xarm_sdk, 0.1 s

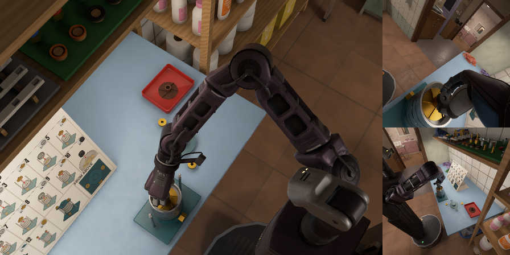R 393 65 163, 0 0 -100, -20 98 0, 19, tips 12 22 104, 20 54 106, 5 54 105, -8 34 52, -17 33 47. Base. Camera 160 277 1305, 23 -33 -91, -81 -59 1
arm.set_servo_cartesian([393.1, 65.5, 162.9, -179.8, -0.2, -168.3])
arm.set_gripper_position(199)
arm.move_thumb(12.0, 22.2, 104.0)
arm.move_index(20.2, 53.7, 105.5)
arm.move_middle(5.2, 53.7, 105.2)
arm.move_ring(-7.8, 33.7, 52.2)
arm.move_little(-17.2, 33.4, 46.6)
base.move(0.0, 0.0, 0.0)

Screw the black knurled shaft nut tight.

arm.set_servo_cartesian([392.3, 66.8, 163.6, -179.8, -0.3, -195.3])
arm.set_gripper_position(45)
arm.move_thumb(13.8, 34.9, 100.9)
arm.move_index(19.0, 45.9, 103.5)
arm.move_middle(5.0, 48.3, 103.1)
arm.move_ring(-8.8, 33.6, 50.2)
arm.move_little(-17.3, 33.1, 45.3)
